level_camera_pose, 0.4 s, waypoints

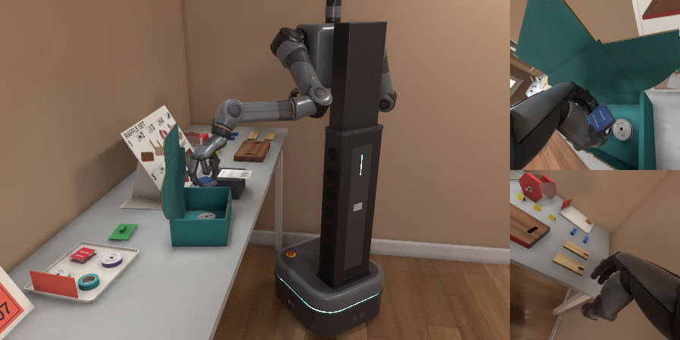R 214 470 2073, 0 100 0, -94 0 35, 50, tips 17 14 124, 27 80 125, 6 80 124, -13 40 67. L -157 480 1156, 6 99 -9, 76 2 65, 43, tips 17 -18 123, 26 -78 124, 6 -77 124, -13 -42 57. Base. Camera 622, -1 36 93, 100 2 0
R554618768500600500406500535050t500500500i500500500m500500500r500500500 L461620539506599491576502565043t500500500i500500500m500500500r500500500 B500500500

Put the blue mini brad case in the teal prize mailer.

R554618768499600500406500535050r500499500 L460628539506599490576502565028t501488498i499508499m500505499
